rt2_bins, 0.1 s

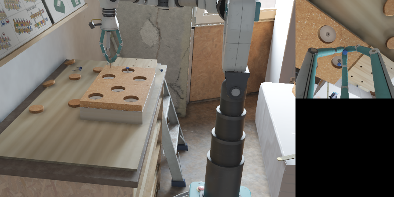R 545 -157 140, 0 0 -100, 7 -100 0, 0, tips 0 -7 197, 6 4 197, -5 3 197. Base. Camera 169 1370 690, 12 -90 -43, -99 -14 1

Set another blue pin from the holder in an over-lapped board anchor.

0 128 137 122 127 128 130 255 128 128 128 128 128 128 128 128 128 128 128 128
